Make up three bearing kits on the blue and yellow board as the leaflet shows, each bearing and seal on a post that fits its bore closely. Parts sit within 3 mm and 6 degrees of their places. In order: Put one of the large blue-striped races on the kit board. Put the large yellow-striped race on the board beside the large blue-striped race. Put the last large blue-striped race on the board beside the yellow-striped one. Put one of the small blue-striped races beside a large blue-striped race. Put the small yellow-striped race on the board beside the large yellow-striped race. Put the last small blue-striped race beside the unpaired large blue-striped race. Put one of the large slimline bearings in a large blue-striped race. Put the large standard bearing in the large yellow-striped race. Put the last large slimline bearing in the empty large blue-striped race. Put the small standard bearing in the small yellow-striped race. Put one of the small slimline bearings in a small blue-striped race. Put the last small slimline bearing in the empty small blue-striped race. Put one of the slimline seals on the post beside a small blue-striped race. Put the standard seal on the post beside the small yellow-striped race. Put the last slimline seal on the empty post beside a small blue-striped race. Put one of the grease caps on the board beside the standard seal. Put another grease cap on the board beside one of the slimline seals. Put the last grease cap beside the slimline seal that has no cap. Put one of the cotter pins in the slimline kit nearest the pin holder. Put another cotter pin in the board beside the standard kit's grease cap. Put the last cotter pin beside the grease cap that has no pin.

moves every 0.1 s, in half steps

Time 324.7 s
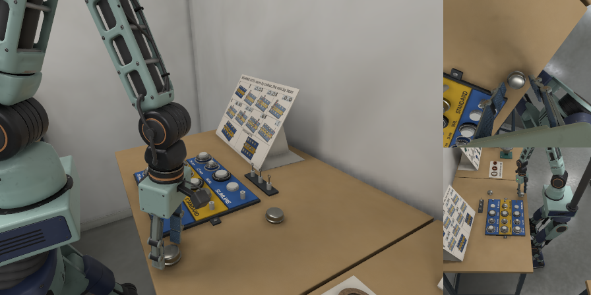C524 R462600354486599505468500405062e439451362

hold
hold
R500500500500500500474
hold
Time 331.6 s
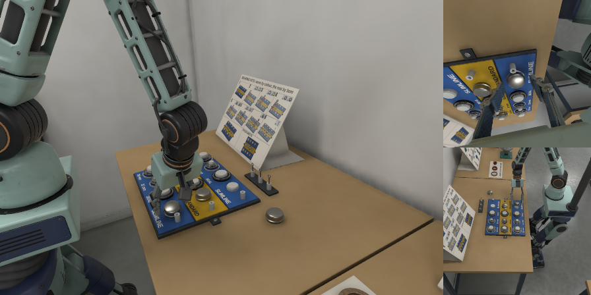C524 R459595387473588540417500444066e444453366

hold
hold
hold
hold
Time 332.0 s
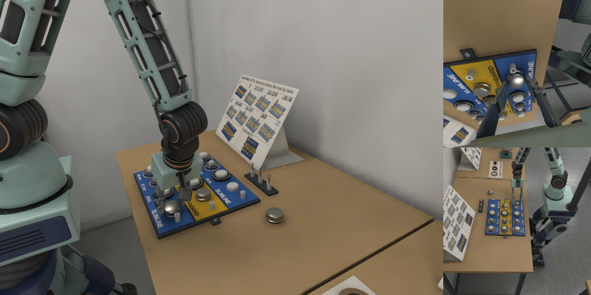C524 R459595387473588540417500444044e444453366

hold
hold
R500482500
R500464500
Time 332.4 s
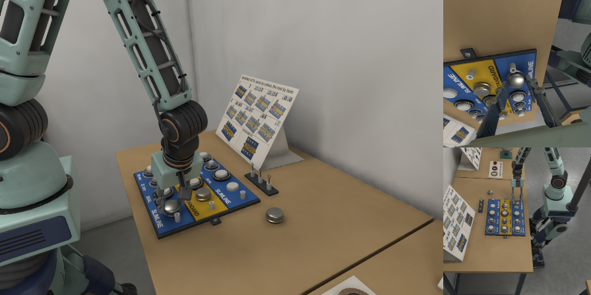C524 R459594387473588540417500444044e442452366

R499456502498492499490
R499456504495484497500
R499462506492478494500
R498470509490472492500
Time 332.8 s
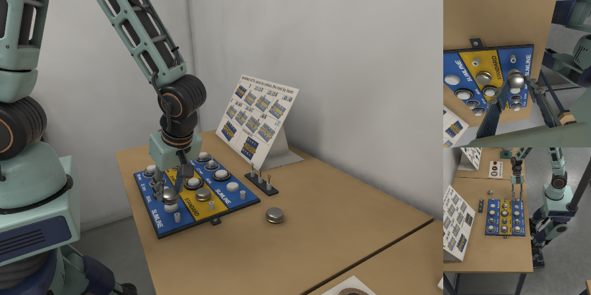C524 R459584388472590534423500436043e432447367

R495478514490470492500
R492484516491470490500
R490496519491470490500
R488506519491470490500
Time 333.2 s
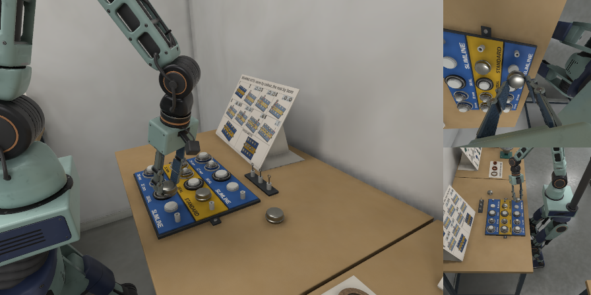C524 R457581391473594521440500420043e425445370

R492514516493470489500
R493518512495470489500
R494524510495472487500
R497528507495474487500
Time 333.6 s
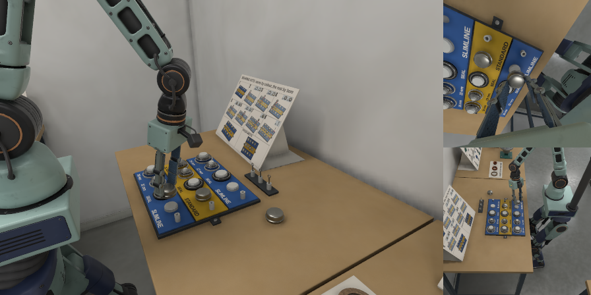C524 R456585394478597510459500409043e424445373

R497532503496482493500
R498530500499492496500
R500522500
R500512500500500500500
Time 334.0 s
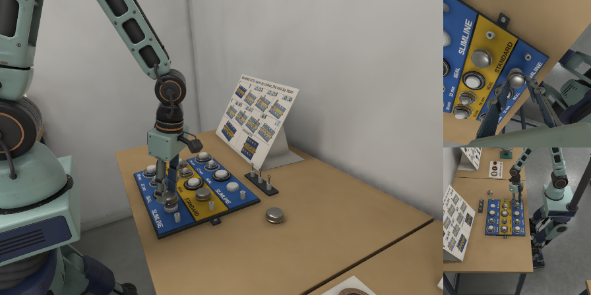C524 R456591395481598507468500405043e428446376

hold
R500502500
hold
R500500500
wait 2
R502504500
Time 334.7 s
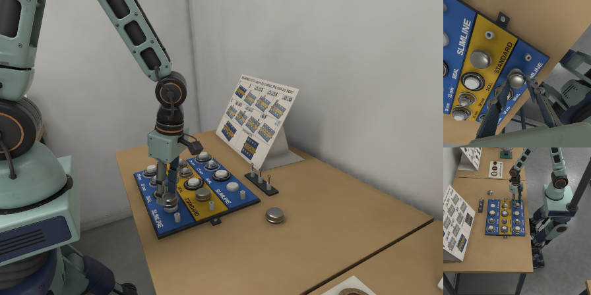C524 R455592395481598507468500405043e429447376

R504508499
R504512499
R502516500
R500516500
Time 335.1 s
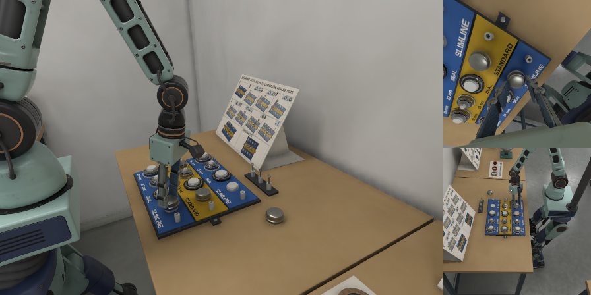C524 R456595395481598507468500405043e431448377

R500512500
R500506500
hold
hold
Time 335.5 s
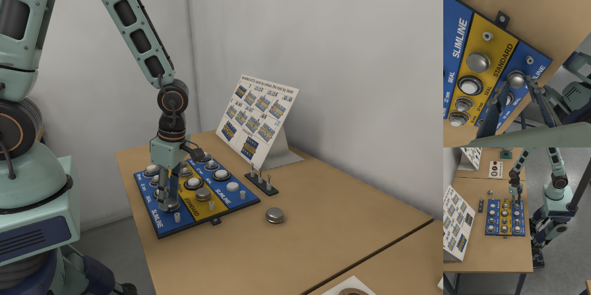C524 R456596395481598507468500405043e433449378

R500500500500500500511
hold
hold
hold
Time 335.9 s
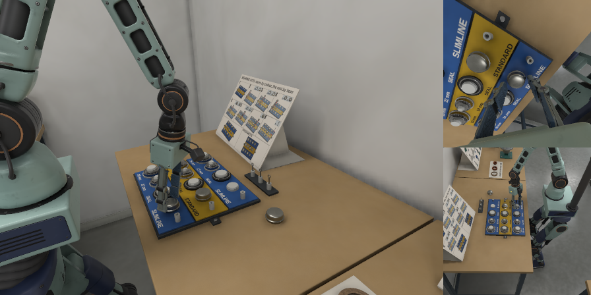C524 R456596395481598507468500405054e433449378

R502490500
R504472499500500498500
R526462496
R559466490499500496500
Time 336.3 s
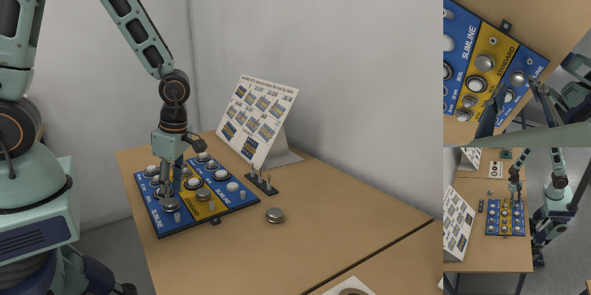C524 R460590394482598507467500405054e429447376

R587478485497500495507
R597490483496498493500
R603496482496500491500
R603498482498500490500
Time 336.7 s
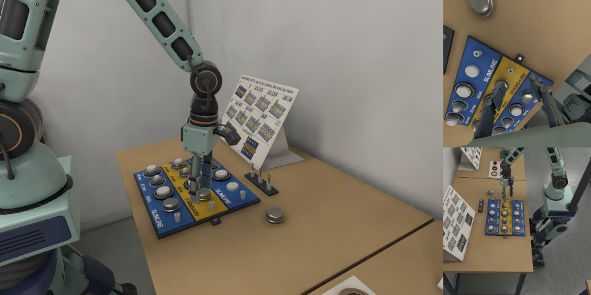C524 R482588390488599504468500405061e435450377

R605500483498500490500
R603500482495500489500
R603500482495500489500
R601500484497500488500
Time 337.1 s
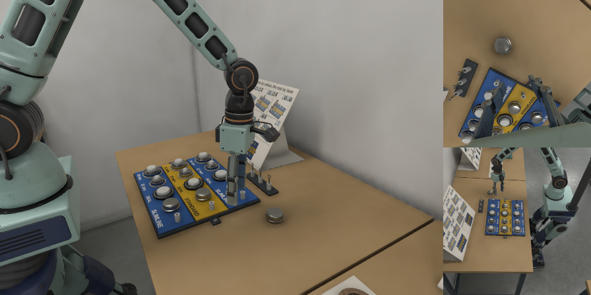C524 R504588386494600502468500405061e445456378

R601506482498500490500
R599514483498500490500
R585522486498500492500
R553528491
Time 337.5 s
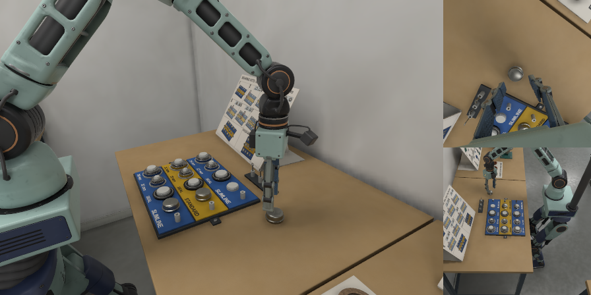C524 R524591383499600500468500405061e456465379

R524526496
R508518500
hold
R498502500
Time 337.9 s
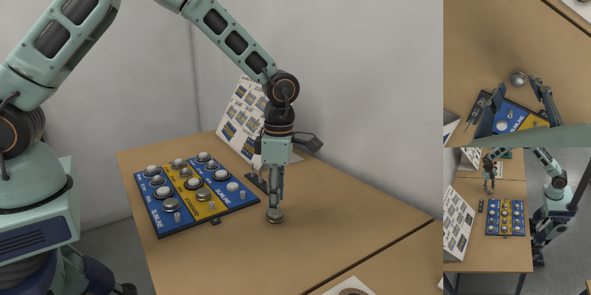C524 R526595383500600500468500405061e459468379

R498502500
hold
hold
hold
R500510500
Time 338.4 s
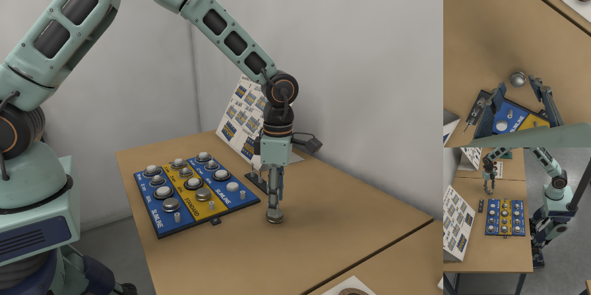C524 R525595383500600500468500405061e459468379

R498520499
R498526499
R498524500
R500518502
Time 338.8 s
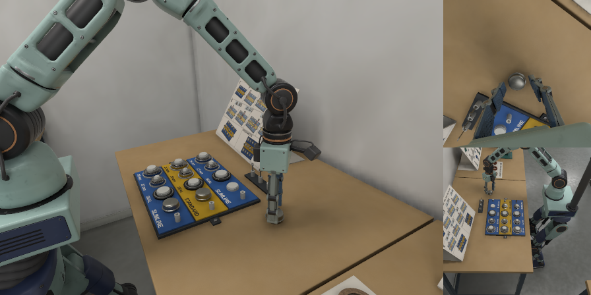C524 R525600383500600500468500405061e461470379

hold
R500502500
R500500500500500500474
hold
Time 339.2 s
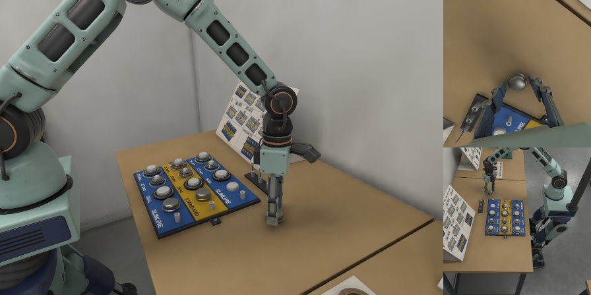C524 R525601383500600500468500405058e462471379

R500500500
hold
hold
hold
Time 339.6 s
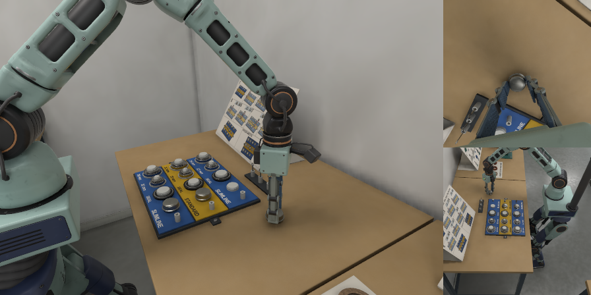C524 R525601383500600500468500405044e462471379

hold
hold
R498480500
R497456505
R485434522
